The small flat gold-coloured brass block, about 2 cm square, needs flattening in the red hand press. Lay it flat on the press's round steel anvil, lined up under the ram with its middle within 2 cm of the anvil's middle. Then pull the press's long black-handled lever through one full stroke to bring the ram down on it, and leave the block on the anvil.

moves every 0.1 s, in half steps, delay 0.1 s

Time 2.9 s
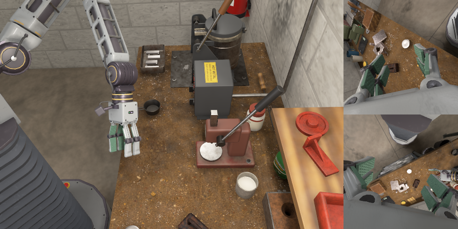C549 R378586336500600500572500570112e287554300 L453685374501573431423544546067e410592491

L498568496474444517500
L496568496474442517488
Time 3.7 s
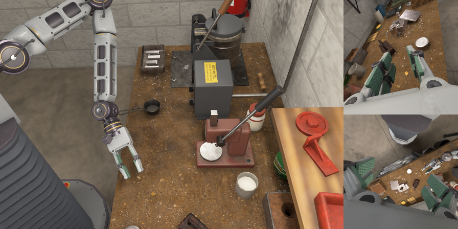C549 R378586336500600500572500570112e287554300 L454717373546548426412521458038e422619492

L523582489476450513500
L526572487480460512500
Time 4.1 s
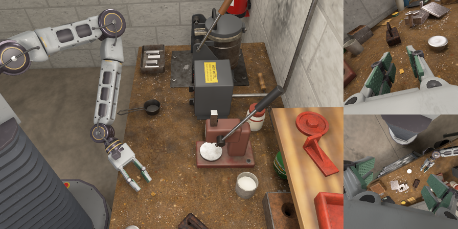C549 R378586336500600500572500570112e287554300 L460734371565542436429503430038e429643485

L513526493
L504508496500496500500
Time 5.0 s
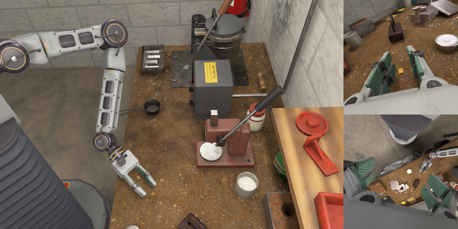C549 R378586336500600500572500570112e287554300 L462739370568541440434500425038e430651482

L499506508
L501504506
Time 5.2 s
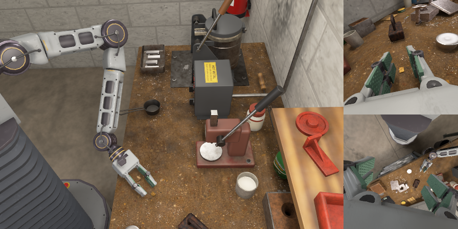C549 R378586336500600500572500570112e287554300 L463740371568541440434500425038e430651482

L501504506
L501504506
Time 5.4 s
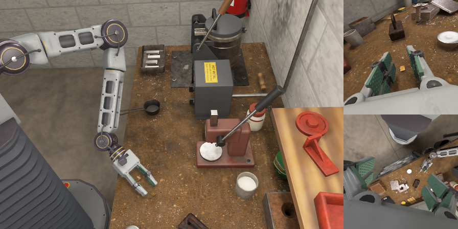C549 R378586336500600500572500570112e287554300 L463741371568541440434500425038e430651482

L500506504500498500500
L502506500
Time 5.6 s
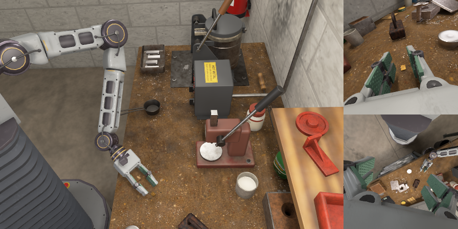C549 R378586336500600500571500570112e287554300 L463742372568541440434500425038e430651482

L502506496
L502506496
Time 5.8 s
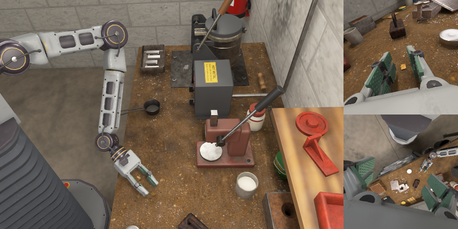C549 R378586336500600500572500570112e287554300 L464743372569541440434500425038e430652481

L502506496
L502506498
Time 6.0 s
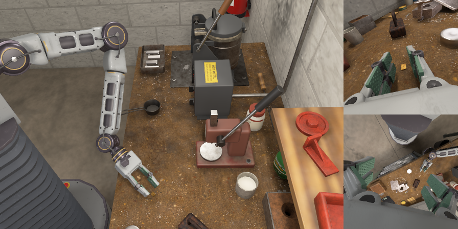C549 R378586336500600500572500570112e287554300 L464744372569541440434500425038e430653481

L502504498
L502504498
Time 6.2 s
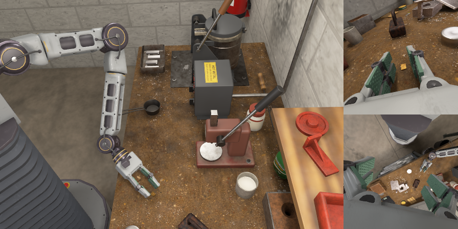C549 R378586336500600500572500570112e287554300 L465745371569541440434500425038e430654481

L504506496
L504506496
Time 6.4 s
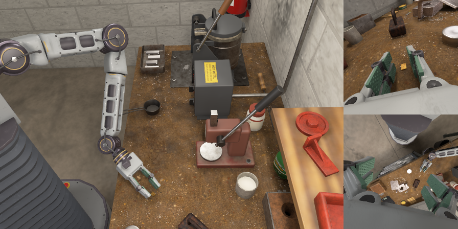C549 R378586336500600500572500570112e287554300 L465746371569541440434500425038e430655480

L502506496
L498496500
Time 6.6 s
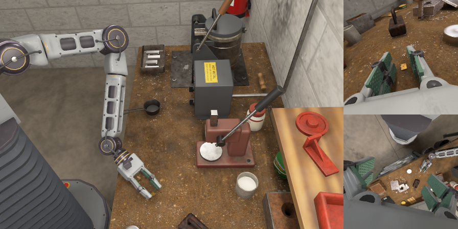C549 R378586336500600500572500570112e287554300 L466747371569541440434500425038e430656480

hold
hold
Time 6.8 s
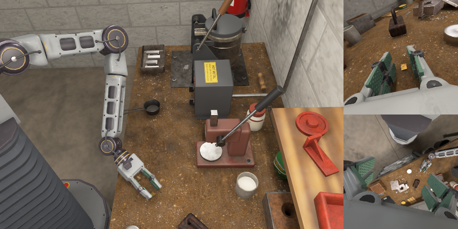C549 R378586336500600500572500570112e287554300 L466747371569541440434500425038e430656480

hold
hold
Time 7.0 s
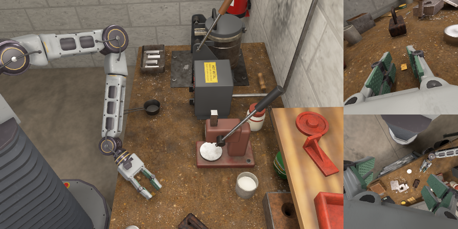C549 R378586336500600500572500570112e287554300 L466747371569541440434500425038e430656480

hold
L496496502500500500469
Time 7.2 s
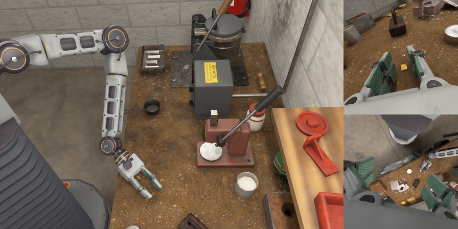C549 R378586336500600500572500570112e287554300 L466747371569541440434500425038e430656480

hold
hold
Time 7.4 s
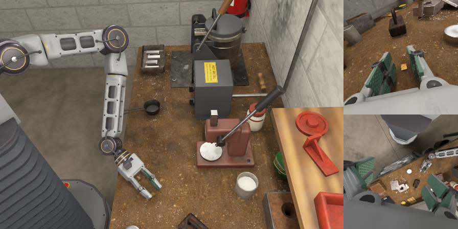C549 R378586336500600500572500570112e287554300 L466747371569541440434500425035e430655480

L498498500
hold
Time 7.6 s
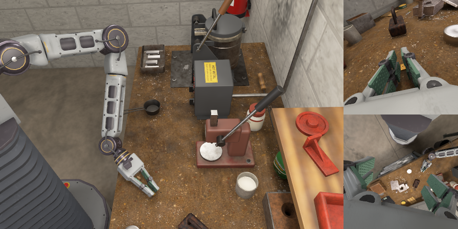C549 R378586336500600500572500570112e287554300 L466747371569541440434500425013e430655480

L496492500
L496486500
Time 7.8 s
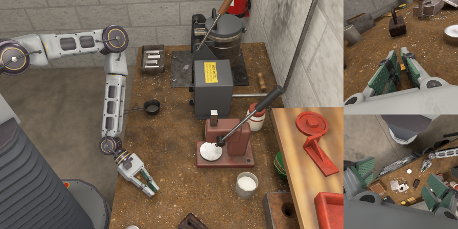C549 R378586336500600500572500570112e287554300 L466747371569541440434500425013e430655480

L498470500
L498454500
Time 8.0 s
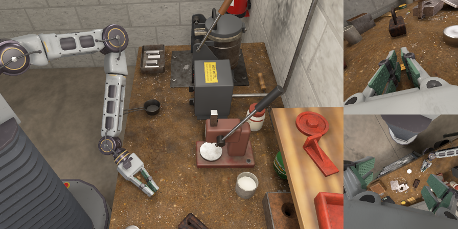C549 R378586336500600500572500570112e287554300 L466746371569541440434500424013e430655480

L498458500
hold
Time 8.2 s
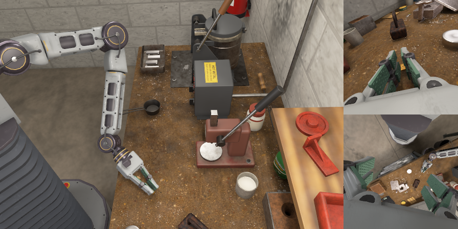C549 R378586336500600500572500570112e287554300 L466742371569541440434500424013e430652481

hold
L496498500
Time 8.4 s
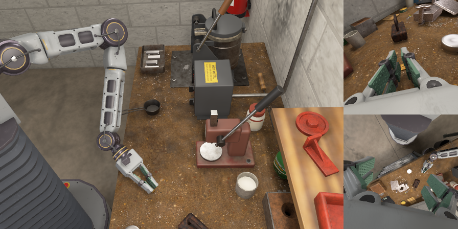C549 R378586336500600500572500570112e287554300 L466739371569541440434500424013e430650482

hold
hold
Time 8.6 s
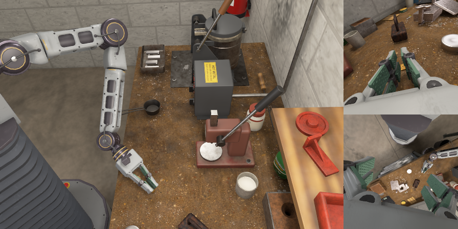C549 R378586336500600500572500570112e287554300 L466739371569541440434500424013e430650482

hold
L494494501
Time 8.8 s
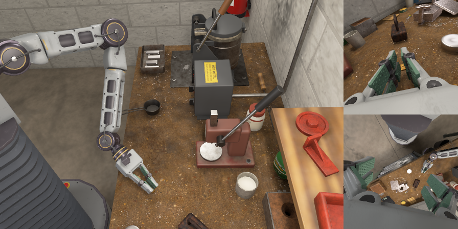C549 R378586336500600500572500570112e287554300 L466739371569541440434500424013e430650482

hold
hold
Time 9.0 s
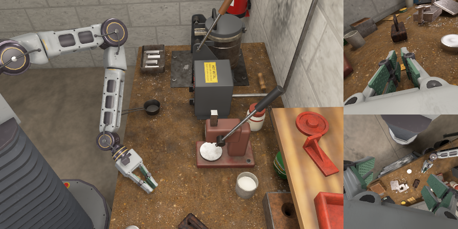C549 R378586336500600500572500570112e287554300 L466739371569541440434500424013e430650482

L498496500
hold
L500492502500498500500
L515476514500486500500
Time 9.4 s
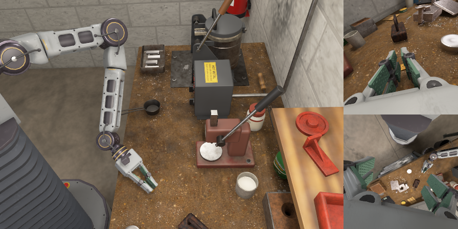C549 R378586336500600500572500570112e287554300 L466739371569541440435500424013e430650482

L533460528500470500500
L563460548500456500500
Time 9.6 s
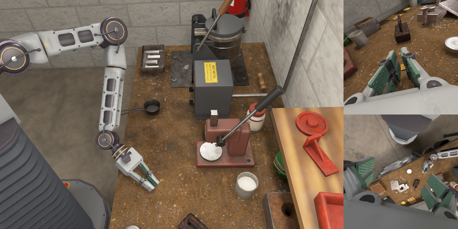C549 R378586336500600500572500570112e287554300 L468736373573541445440500420013e430649482

L587466565500450500500
L595472580500450500500
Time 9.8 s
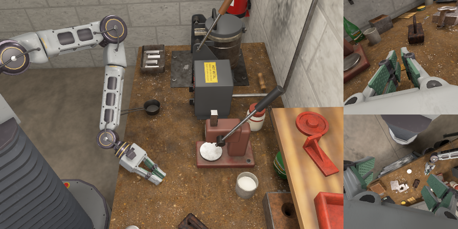C549 R378586336500600500572500570112e287554300 L476733379581541458454500411013e430648482

L588474591500452498500
L573474603500454498500
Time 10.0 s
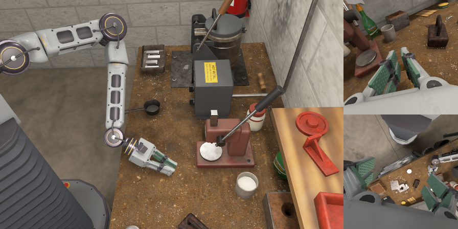C549 R378586336500600500572500570112e287554300 L486730387587541474471500404013e430646483

L562472606500458500500
L562482586500466500500
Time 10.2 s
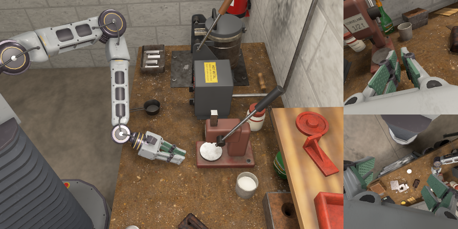C549 R378586336500600500571500570112e287554300 L494728398590541488487500401013e430643484

L564496558500476500500
L557510531500486500500
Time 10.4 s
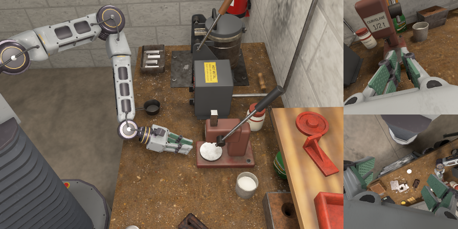C549 R378586336500600500572500570112e287554300 L501726407591541498498500400013e429640485

L543510513500494500500
L520506502
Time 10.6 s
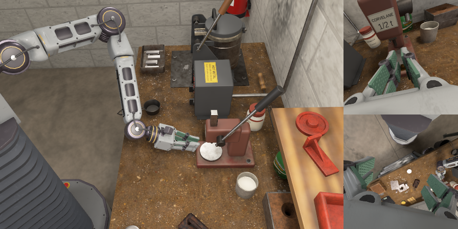C549 R378586336500600500572500570112e287554300 L507728409591541502502500400013e430642484

L504498498
L496494500500500498500
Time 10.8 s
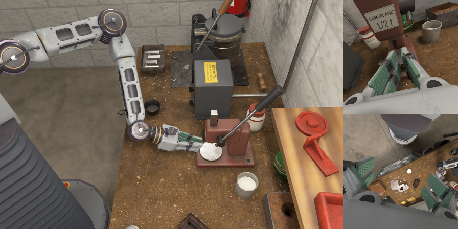C549 R378586336500600500572500570112e287554300 L509729409591541502503500400013e430643484

hold
hold
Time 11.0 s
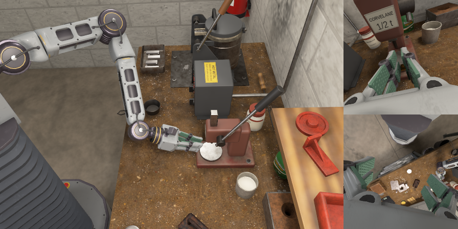C549 R378586336500600500571500570112e287554300 L509729409591540502503500400013e430643483

L510504503500498500500
L523510509
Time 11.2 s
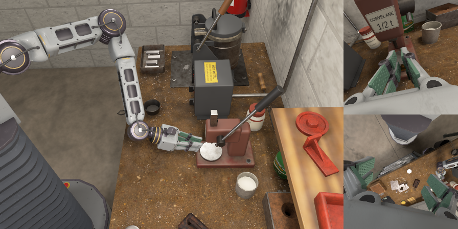C549 R378586336500600500571500570112e287554300 L509729410591540502503500400013e430643483

L535514508
L537516508
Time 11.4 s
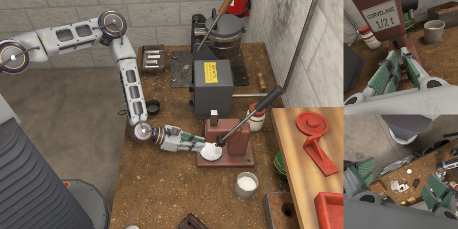C549 R378586336500600500572500570112e287554300 L512731411591540503504500400013e430645483

L536516506
L532514504
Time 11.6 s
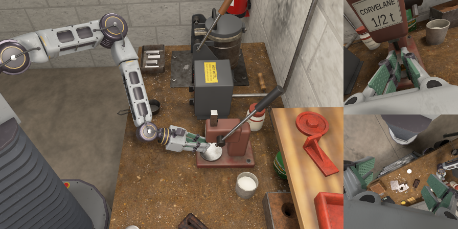C549 R378586336500600500572500570112e287554300 L517733411591540503504500400013e431646482

L524508501
L516506500
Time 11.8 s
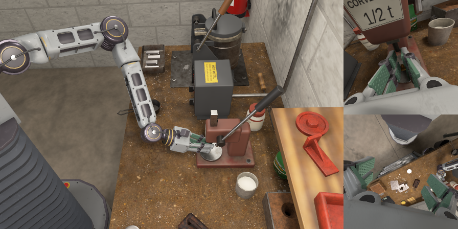C549 R378586336500600500572500570112e287554300 L521735412591540503504500400013e431649481

L508504501
L504502500500500500519
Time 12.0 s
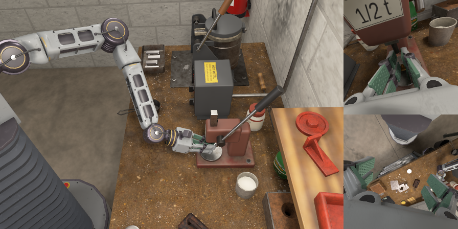C549 R378586336500600500572500570112e287554300 L522736412591541503504500400013e432650480

L500500500
hold
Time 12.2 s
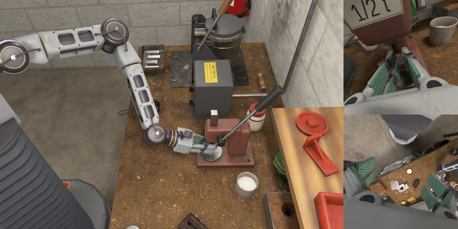C549 R378586336500600500572500570112e287554300 L523736411591541503503500400021e432650479

hold
hold
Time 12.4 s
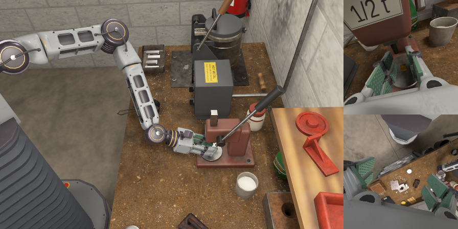C549 R378586336500600500572500570112e287554300 L523736411591540503503500400032e432651479

hold
L478488501
L454476501
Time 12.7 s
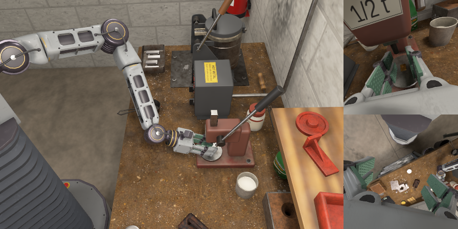C549 R378586336500600500572500570112e287554300 L523736411591541503504500400032e432651479

L428460498
L412446496
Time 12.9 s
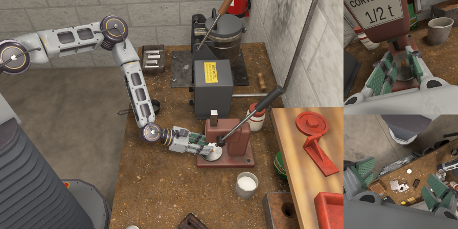C549 R378586336500600500571500570112e287554300 L517733411591541503503500400032e431648481

L420420493502502504500
L441396485501502508504
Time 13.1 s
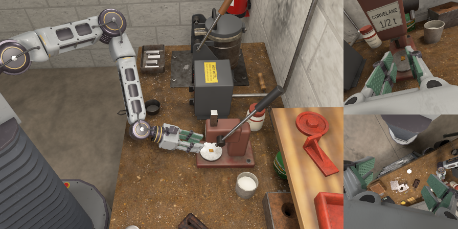C549 R378586336500600500572500570112e287554300 L507727411591541503503500400032e430643484

L477382471503502508500
L509378459503500508508
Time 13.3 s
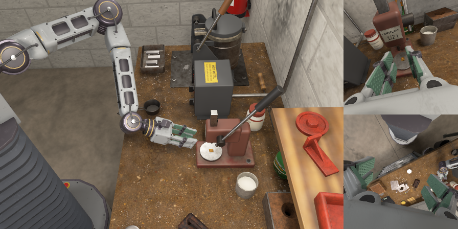C549 R378585336500600500572500570112e287554300 L503716409590544502502501400035e428635487

L532380449503498508500
L545382445505498509504
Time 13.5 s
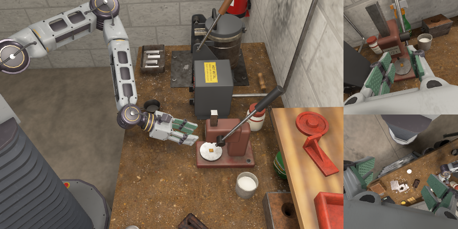C549 R378586336500600500572500570112e287554300 L505703404588547503503502400040e427630488

L551388446505496507500
L558386452504494502500
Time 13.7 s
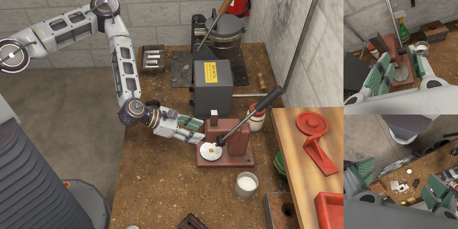C549 R378586336500600500572500570112e287554300 L511692398586550505504504400045e429631487

L563390463504492500500e534546452
L569390474506490501500e537542442
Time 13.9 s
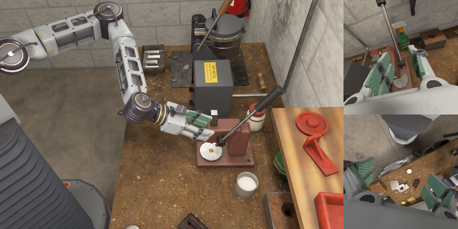C549 R378586336500600500571500570112e287554300 L517681393585552508506506400045e431636483

L580394491506488499500
L585410510506484497500
